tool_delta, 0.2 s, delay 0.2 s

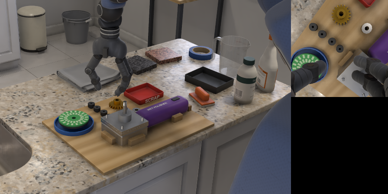R -90 722 1418, -1 100 0, 97 1 -23, 49, tips 0 -37 177, 15 35 178, -15 35 178. Base. Camera 1784, 2 47 88, 100 -4 0

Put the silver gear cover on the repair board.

R452558478499500561501t500500500i500500500m500500500 B500500500
